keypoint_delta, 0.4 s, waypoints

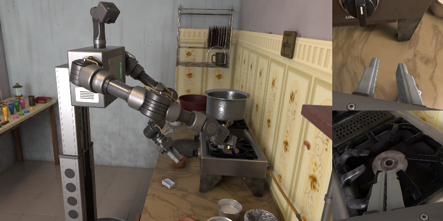R 316 553 1261, 40 53 75, 88 0 -47, 2. L 81 686 1343, 70 64 -32, -45 4 -89, 28. Base. Camera 1611, 1 30 95, 100 -2 0

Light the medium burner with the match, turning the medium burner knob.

R501507503505500498497500502 L527493509542460515526464521 B500500500
